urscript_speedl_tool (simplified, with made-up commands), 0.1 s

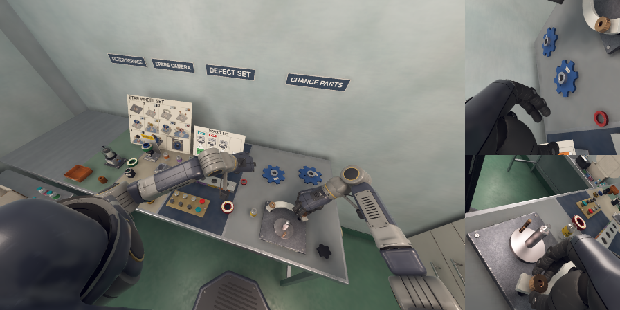R 292 628 259, -2 100 -1, -99 -2 -15, 18, tips 15 30 124, 24 63 126, 6 63 125, -10 41 65, -21 39 58. L 38 523 409, -8 83 56, -99 0 -14, 35, tips 15 -22 125, 24 -72 125, 7 -72 125, -10 -40 66, -21 -39 60. Base. Camera 1576, 0 73 68, 100 0 0

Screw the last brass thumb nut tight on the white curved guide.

right: speedl(in_tool([0.009, -0.003, -0.001, 0.00, -0.01, 2.01]), a=5)
right: rq_move(251)
right: set_thumb([0.005, 0.014, -0.004])
right: set_index([0.000, 0.000, 0.000])
right: set_middle([0.001, -0.013, -0.005])
right: set_ring([0.000, 0.000, -0.014])
right: set_little([0.000, 0.000, -0.014])
left: speedl(in_tool([0.004, -0.004, -0.006, 0.00, 0.00, 0.00]), a=5)
left: rq_move(162)
left: set_thumb([0.000, 0.000, 0.000])
left: set_index([0.000, 0.000, 0.000])
left: set_middle([0.000, 0.000, 0.000])
left: set_ring([0.000, 0.000, 0.000])
left: set_little([0.000, 0.000, 0.000])
set_base([0.000, 0.000, 0.00])
